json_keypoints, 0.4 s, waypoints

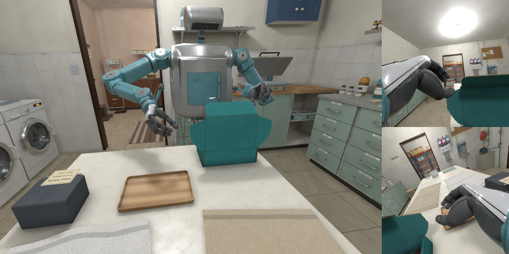R 578 -208 164, 45 76 -47, 86 -51 0, 29, tips 15 24 124, 21 69 125, 4 69 125. L 508 142 229, 77 -47 -42, -61 -37 -70, 29, tips 15 -25 124, 21 -69 125, 4 -69 125. Base. Camera 1155 -210 384, -93 11 -35, 13 99 -2
{"right": {"points": [524.4, -299.8, 219.9, 557.1, -195.9, 163.7, 599.6, -221.0, 163.7], "thumb": [15.2, 24.4, 124.4], "index": [20.8, 68.7, 125.2], "middle": [4.0, 69.0, 125.2]}, "left": {"points": [414.6, 199.0, 279.8, 492.8, 133.1, 212.5, 522.3, 151.3, 246.5], "thumb": [15.2, -25.4, 124.0], "index": [20.9, -68.9, 125.5], "middle": [3.6, -69.1, 125.1]}, "base": [0.0, 0.0, 0.000]}

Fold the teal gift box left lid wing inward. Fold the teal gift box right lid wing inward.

{"right": {"points": [524.5, -299.7, 219.9, 557.1, -195.9, 163.6, 599.6, -221.0, 163.6], "thumb": [15.2, 23.8, 124.4], "index": [21.6, 68.7, 125.3], "middle": [4.0, 68.6, 125.1]}, "left": {"points": [458.5, 255.8, 264.9, 513.9, 170.8, 196.2, 552.4, 194.2, 215.9], "thumb": [15.4, -25.3, 124.0], "index": [20.7, -69.1, 124.9], "middle": [3.7, -69.1, 125.0]}, "base": [0.1, 0.0, 0.000]}
